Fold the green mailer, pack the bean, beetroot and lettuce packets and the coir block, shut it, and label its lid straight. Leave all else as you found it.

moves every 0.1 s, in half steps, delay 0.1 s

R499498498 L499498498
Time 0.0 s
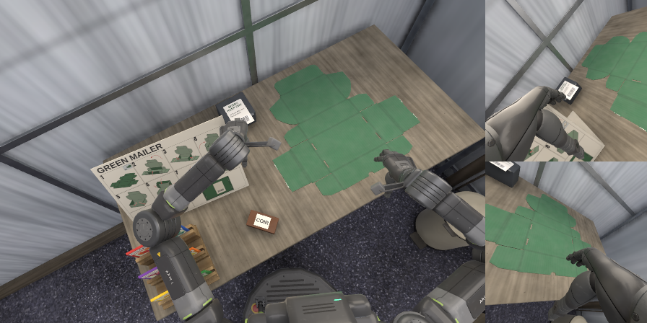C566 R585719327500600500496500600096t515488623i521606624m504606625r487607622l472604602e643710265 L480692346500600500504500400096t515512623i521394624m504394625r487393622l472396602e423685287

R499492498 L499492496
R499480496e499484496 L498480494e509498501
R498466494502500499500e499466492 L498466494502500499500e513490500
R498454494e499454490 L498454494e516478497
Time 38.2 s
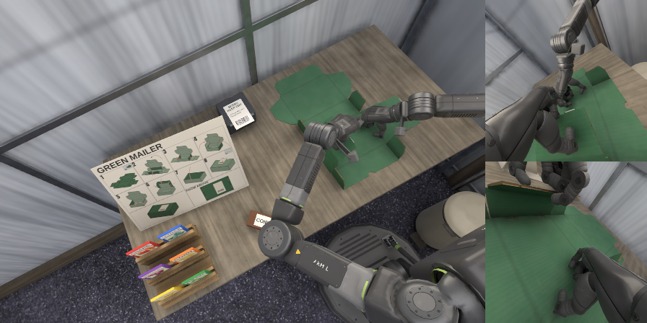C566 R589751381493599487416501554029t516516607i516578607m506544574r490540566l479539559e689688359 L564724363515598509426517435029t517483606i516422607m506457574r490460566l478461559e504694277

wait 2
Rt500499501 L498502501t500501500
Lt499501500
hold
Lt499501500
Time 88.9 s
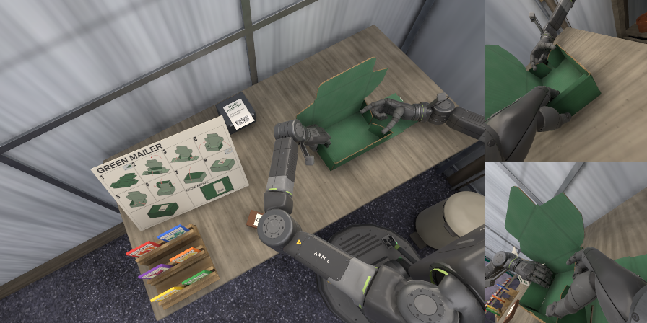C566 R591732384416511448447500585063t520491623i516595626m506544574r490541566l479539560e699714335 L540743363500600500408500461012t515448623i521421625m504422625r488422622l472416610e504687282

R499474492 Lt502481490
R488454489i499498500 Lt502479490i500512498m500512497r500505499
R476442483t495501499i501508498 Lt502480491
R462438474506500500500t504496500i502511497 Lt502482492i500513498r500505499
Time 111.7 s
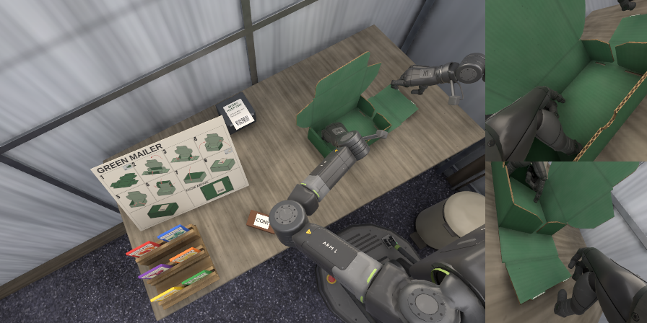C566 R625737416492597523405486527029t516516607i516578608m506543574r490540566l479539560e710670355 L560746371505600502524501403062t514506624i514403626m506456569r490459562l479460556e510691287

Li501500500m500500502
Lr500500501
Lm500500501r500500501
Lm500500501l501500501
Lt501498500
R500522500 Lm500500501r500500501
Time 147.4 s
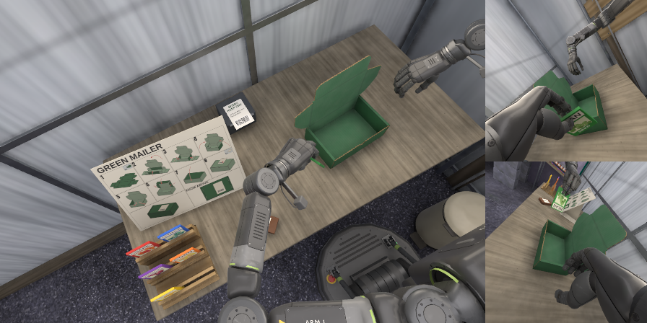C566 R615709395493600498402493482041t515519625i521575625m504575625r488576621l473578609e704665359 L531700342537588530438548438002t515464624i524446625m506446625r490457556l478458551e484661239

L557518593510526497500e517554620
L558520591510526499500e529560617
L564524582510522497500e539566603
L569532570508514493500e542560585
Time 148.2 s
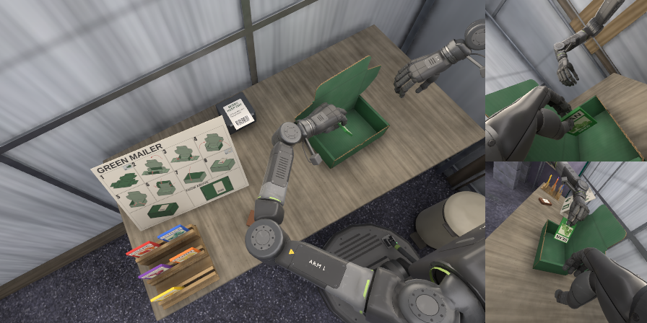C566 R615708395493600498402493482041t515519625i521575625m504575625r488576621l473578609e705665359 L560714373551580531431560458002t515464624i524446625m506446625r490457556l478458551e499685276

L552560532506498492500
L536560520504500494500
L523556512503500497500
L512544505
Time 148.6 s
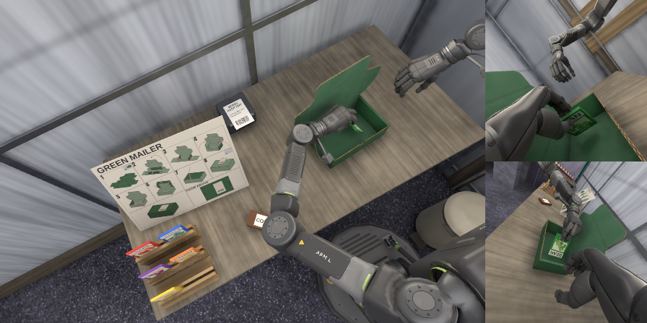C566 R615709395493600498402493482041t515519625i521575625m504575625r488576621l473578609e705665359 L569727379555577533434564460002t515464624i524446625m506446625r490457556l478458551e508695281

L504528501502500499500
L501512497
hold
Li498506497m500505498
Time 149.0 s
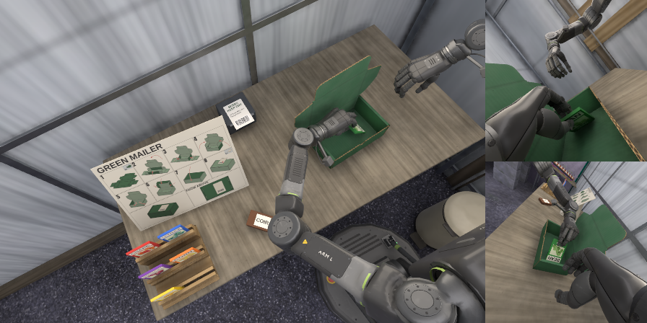C566 R615709395493600498402493482041t515519625i521575625m504575625r488576621l473578609e705665359 L570731379555577533434564460002t515464624i524446625m506447625r490457556l478458551e510698282

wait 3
L498496494
hold
hold
L499498496
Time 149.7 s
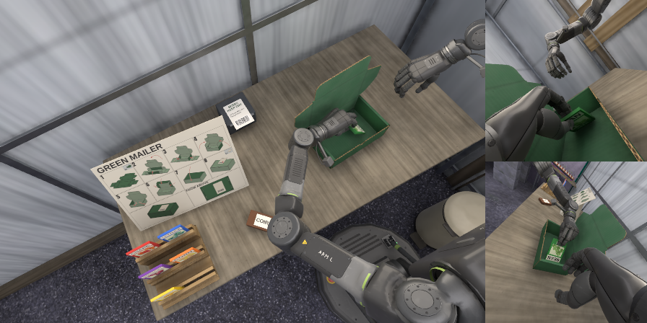C566 R615709395493600498402493482041t515519625i521575625m504575625r488576621l473578609e705665359 L570731379555577533434564460003t515464624i523446625m506447625r490457556l478458551e510698281

hold
hold
L499492498t501491497i499504499m500504499
L499490498t500497499i500501499m500501499
L494506496496500508500t500501500i500499500m500499500
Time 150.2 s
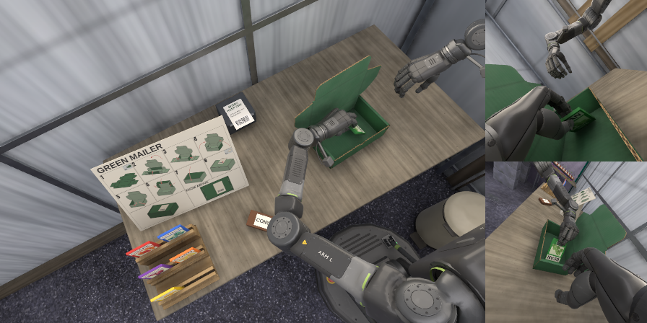C566 R615709395493600498402493482041t515519625i521575625m504575625r488576621l473578609e705665359 L570730379555577533434564460003t515464624i523446625m507446625r490457556l478458551e510698281

L486528490490498516500t500501500i500499500e489480506
L486532490489500518500t500502500i500498500m500498500e490476507
L489528493489500518500t500502500i500497500m500497500e493478511
L494522496490500516500t500505500i500493500m500492500r500501501l500501501e496478514
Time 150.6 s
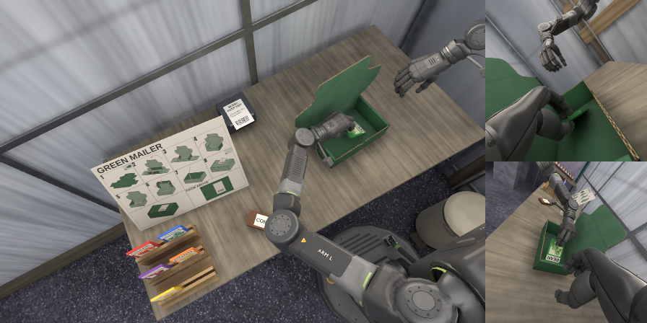C566 R615709395493600498402493482041t515519625i521575625m504575625r488576621l473578609e705665359 L567736377547584528428555457008t515467624i523444625m507444625r490457556l478458551e508695282

L496520495490500516500t500511500i501487500m500485500r500501502e498478513
L494518494489500518500t500517499i500480500m499480499r500502506l500501504
L494516494488500521500t500513499i500485500m500485500r500501504l501501504
L494514496488500521500t500507500i500492501m500493501r500502507l501501506
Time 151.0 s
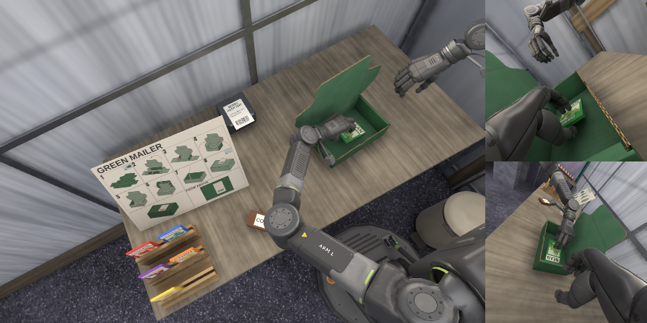C566 R615709395493600498402493482041t515519625i521575625m504575625r488576621l473578609e705665359 L566741376536591521422542453039t515481624i524428625m506427625r490459559l478460553e507690285

L494514496488500521500m500499501
L489510491488500523500t500499500i500501500m500501500r500501504l500501504
L486500488486500523500t500498500l500500502
L484470488490500516500l500500501
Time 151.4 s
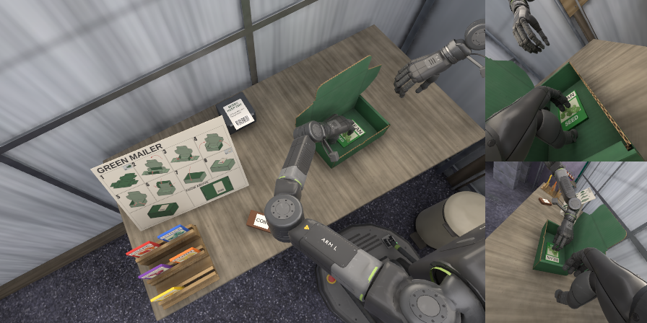C566 R615709395493600498402493482041t515519625i521575625m504575625r488576621l473578609e705665359 L564744375521597513417524450045t515484624i524424625m506423625r491460565l479461559e507683289

L486438490496500508500e482444502
L486430490499500503500
L488434489
L488440489
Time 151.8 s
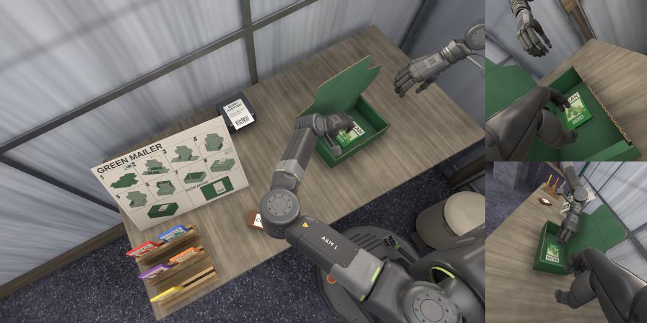C566 R615709395493600498402493482041t515519625i521575625m504575625r488576621l473578609e705665359 L561733373515598509416518449044t515483624i524424625m506424625r490460565l479461559e504672289

L482444485500498500500r500500501
L464460459498490501500e466466458
L444476430498482501500e446464423
L431484415500478500500e442470403
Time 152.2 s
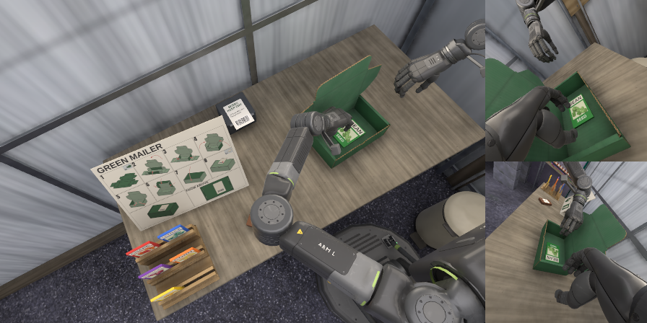C566 R615709395493600498402493482041t515519625i521575625m504575625r488576621l473578609e705665359 L555723368514599509418517445044t515483624i524424625m506424625r491460566l479461559e499666284

L426488414499478498500e448476397
L423484422497476499500e460480401
L420486427496476501500e468484401
L417484430498476501500e475488397
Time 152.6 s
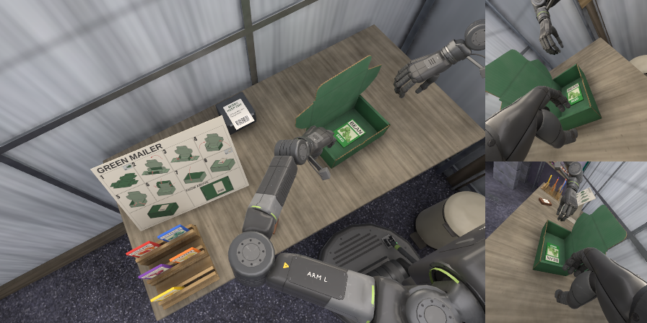C566 R615708394493600498402493482041t515519625i521575625m504575625r488576621l473578609e705665359 L539721351513599511429517431044t515483624i524424625m506424625r491460566l479461559e488660263

L417486430498476501500e482488399
L417486430498476501500e489490401
L417486432498476501500e496496403
L417484432498476501500e502496409
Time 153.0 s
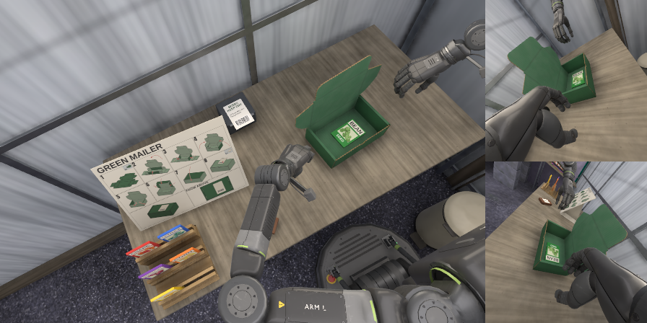C566 R615709395493600498402493482041t515519625i521575625m504575625r488576621l473578609e704665359 L522718336510599513443516420044t515483624i524424625m506424625r491460566l479461559e484658241

L417486430498476501500
L419486431498478501500
L417484432498476501500
L417484432498476501500
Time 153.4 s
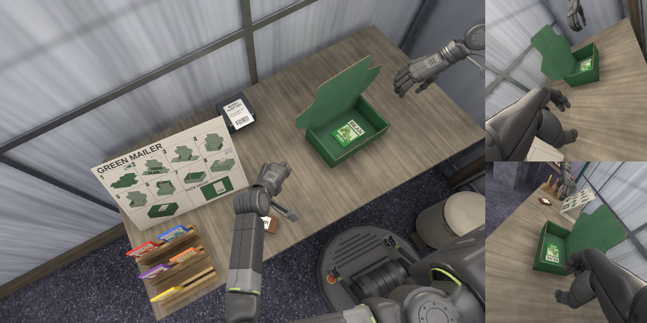C566 R615708395493600498402493482041t515519625i521575625m504575625r488576621l473578609e704665359 L502715320507599513459515410044t515483624i524424625m506424625r490460566l479461559e487657217

L419486431498476501500
L417486430498476501500
L417486432498476501500
L417484432498476501500
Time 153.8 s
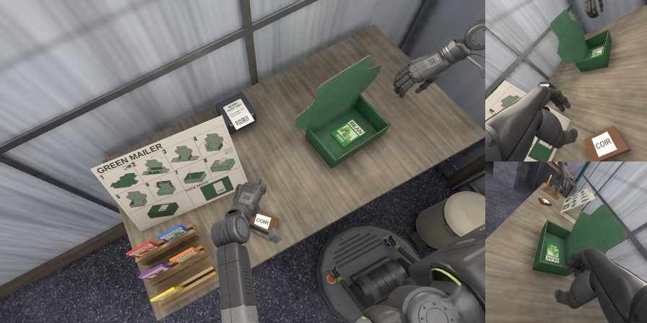C566 R615708394493600498402493482041t515519625i521575625m504575625r488576621l473578609e704665359 L486713308505599514474515405044t515483624i524424625m506424625r490460566l479461559e491658206

L417484432498476501500
L417486432498476501500e525506459
Re498504501 L417486432498476501500e522510464
L419484436498476501500e517510474
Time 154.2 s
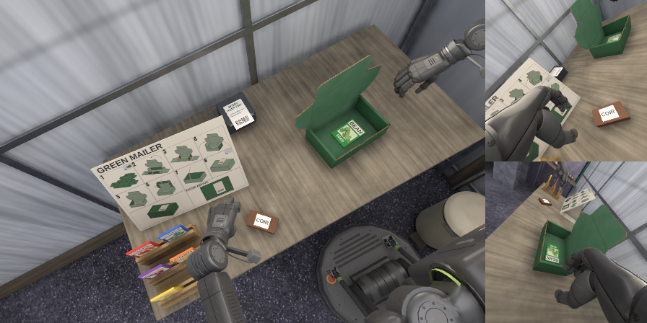C566 R615709394493600498402493482041t515519625i521575625m504575625r488576621l473578609e704665359 L468710293503599513491514401044t515483624i524424625m506424625r490460566l479461559e496658195

L416482441498476501500
L411488444498474501500
L407486452498474501500
L406486456498476501500
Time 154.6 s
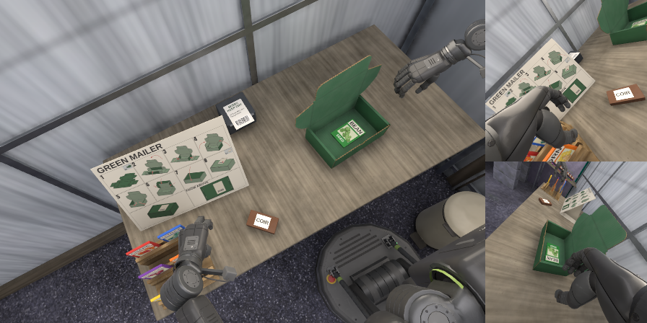C566 R615708394493600498402493482041t515519625i521575625m504575625r488576621l473578609e704665359 L450707280501599513509513401044t515483624i524424625m506424625r490460566l479461559e498659191

L405484459497476503500
L403484460497476503500
L405486459498476501500
L409492460498476501500
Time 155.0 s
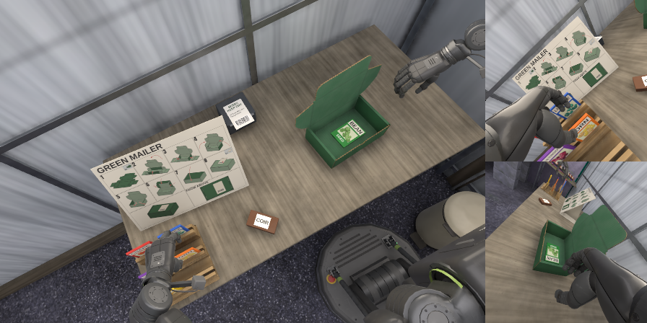C566 R615708394493600498402493482041t515519625i521575625m504575625r488576621l473578609e704665359 L429704271498599511526511404044t515483624i524424625m506424625r490460566l479461559e496658195

L416500460499476503500
L428518460499478503500
L445532465499480503500
L470524478498486501500
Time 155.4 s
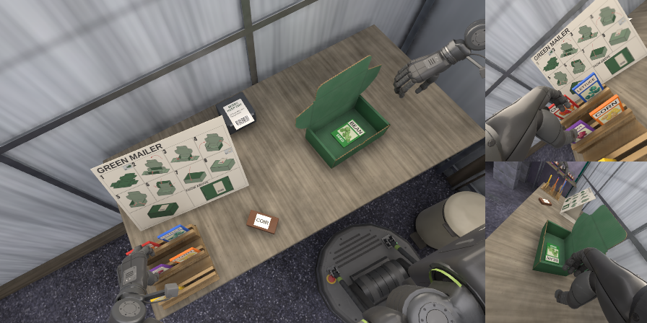C566 R615708394493600498402493482041t515519625i521575625m504575625r488576621l473578609e704665359 L412707263497599510541511410044t515483624i524424625m506424625r490460566l479461559e492658203

hold
L502498499
L502496499499500503500
hold
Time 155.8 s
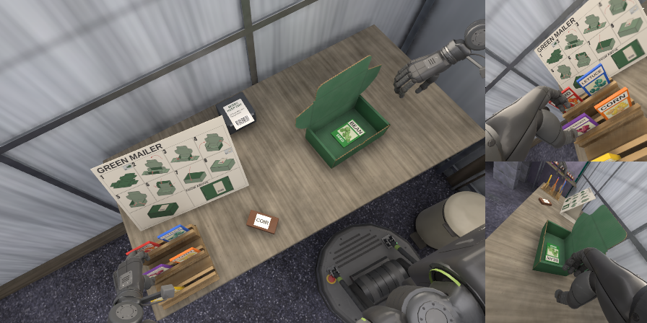C566 R615708394493600498402493482041t515519625i521575625m504575625r488576621l473578609e704665359 L410709261496599510545511412044t515483624i524424625m506424625r490460566l479461559e491658204

hold
L502514499t500495500i500504500m500505500
L499530498500502500500
L499538498i500504500m500505500
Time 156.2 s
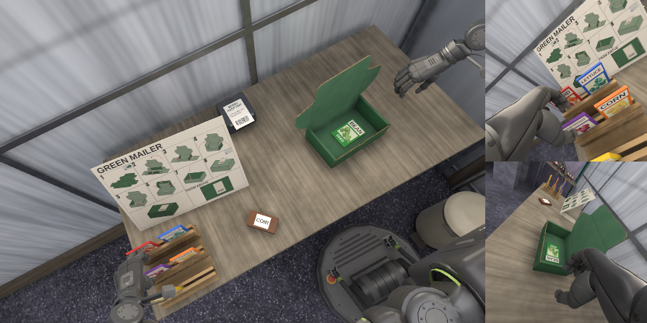C566 R615708394493600498402493482041t515519625i521575625m504575625r488576621l473578609e704665359 L409711260495599509545510411040t515481624i524426625m506426625r491460566l479461559e491658204

L499534498500502500500t500496500i500504500m500505500
L502522499t500496500i500504500m500505500
L502506499t500496500i500504500m500505500
Lt500496500i500504500m500505500
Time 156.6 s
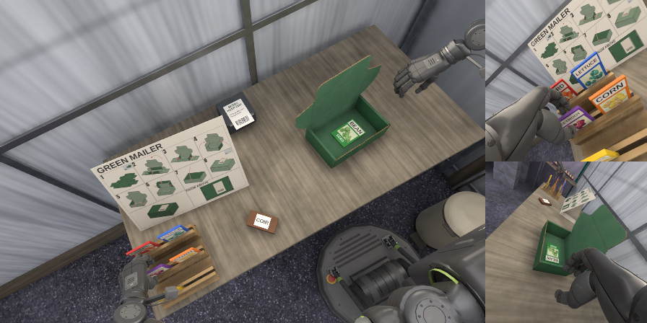C566 R615708394493600498402493482041t515519625i521575625m504575625r488576621l473578609e704665359 L409718260496599509544510411029t515476624i524431625m506432625r490460566l479461559e490658207

Lt500496500i500504500m500505500
Lt500496500i500504500m500505500
Lt500496500i500504500m500505500
Lt500496500i500504500m500505500
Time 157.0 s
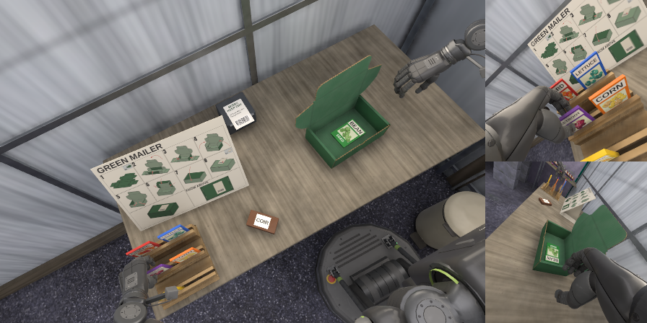C566 R615708394493600498402493482041t515519625i521575625m504575625r488576621l473578609e704665359 L409717260496599509544510411019t515471624i524436625m506438625r490460566l479461559e490658207

Lt500496500i500504500m500505500
Lt500496500i500504500m500505500
Lt500495500i500504500m500505500
Lt500495500i500505500m500505500
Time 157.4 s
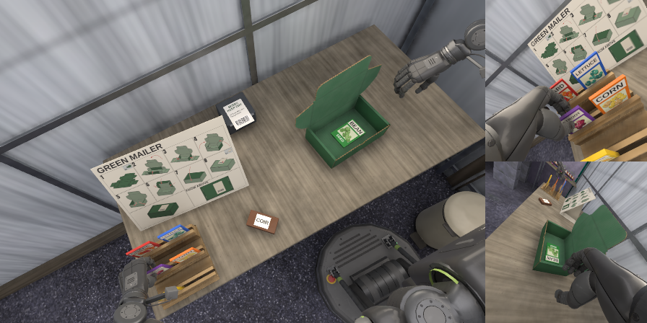C566 R615708394493600498402493482041t515519625i521575625m504575625r488576621l473578609e704665359 L409717260496599509544510411009t515467624i524441625m506445625r491460566l479461559e490658207

L503494501t500495500i500505500m500504500
L503474501t499500500i500505500m500500499
L502450499i500505500m500500499
L502418499t500493498i499501499m500504498r500500499
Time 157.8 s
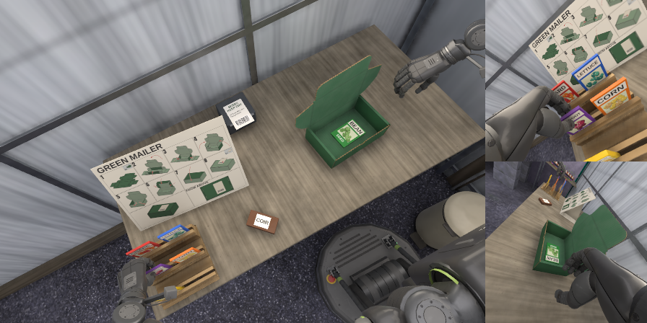C566 R615708394493600498402493482041t515519625i521575625m504575625r488576621l473578609e704665359 L409714260496599509544510411005t515466625i524446626m506446626r491460566l479461559e490658206

L503398501t501486496i499502498m499507498r500500497l500500498
L503386501t502482495i499503498m499508497l501500497
L504394499t502485495i499505498r500500497
L502432499i498506498m500508496r500500497l501499498
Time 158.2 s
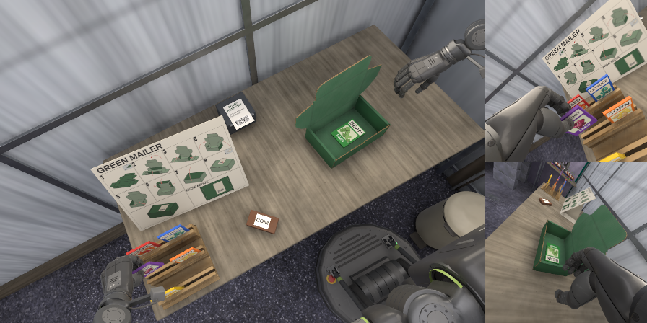C566 R615708394493600498402493482041t515519625i521575625m504575625r488576621l473578609e704665359 L409694260495599509544511411002t515463625i524445625m506447626r491460564l479461557e491657205

L503474501l500500498
Lt501487495r500500497l500500498
hold
Lr499500497l500499498
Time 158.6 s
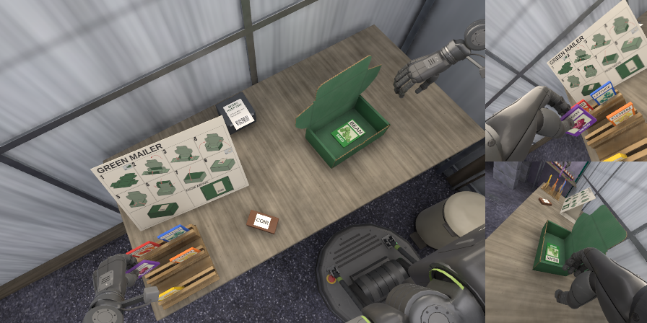C566 R615708394493600498402493482041t515519625i521575625m504575625r488576621l473578609e704665359 L409688260496599509544510411002t516464624i523445625m507447626r491460560l479460555e490656207

hold
hold
L505496503t500486496r500499498l500499498
hold
hold
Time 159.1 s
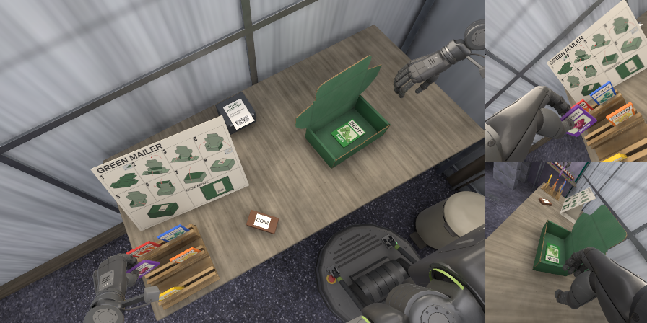C566 R615708394493600498402493482041t515519625i521575625m504575625r488576621l473578609e704665359 L409688260496599509544510411002t516464625i523445625m507447626r490460557l478459552e490656207

L503496501r500498499
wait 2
L538476513504510499500
L576456526508520498500
L595450535508524499500
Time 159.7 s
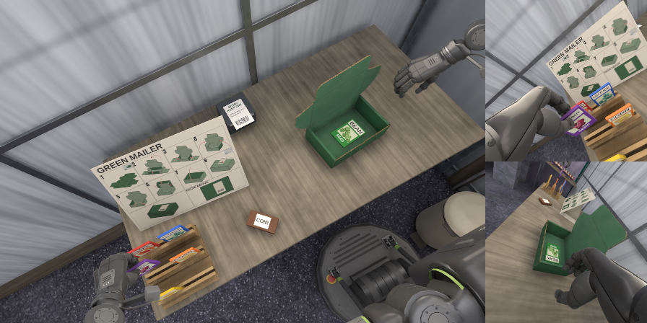C566 R615708394493600498402493482041t515519625i521575625m504575625r488576621l473578609e704665359 L411687262496599510542511410002t516464625i523445625m507447626r490458556l478459551e491656205

L595462541508524499500
L594480550510526497500
L592498557509528495500
L593506561509528495500
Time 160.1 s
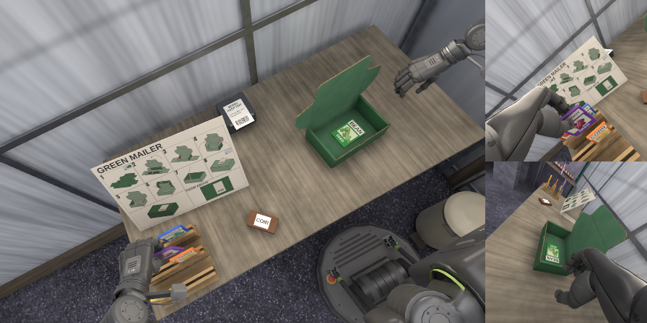C566 R615708394493600498402493482041t515519625i521575625m504575625r488576621l473578609e704665359 L431679270499599517526516405002t516464625i523445625m507447626r490458556l478459551e495657197

L592508563509528495500
L593508563510528497500
L593508563510528497500
L593510561510528497500
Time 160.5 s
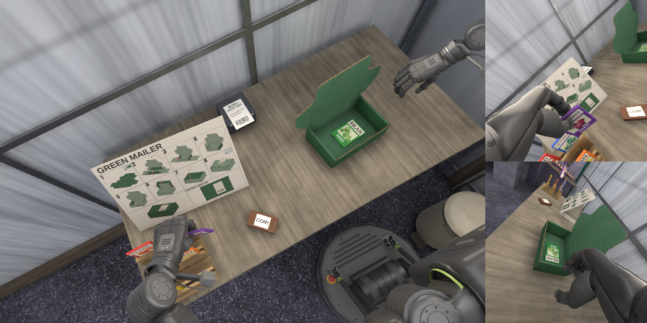C566 R615708394493600498402493482041t515519625i521575625m504575625r488576621l473578609e704665359 L450681283505597522507522403002t516464625i523445625m507447626r490458556l478459551e497657194

L591510561510528497500
L592508563510528497500
L589508562510526497500
L591510561510526497500i500505498m498508496r500499500
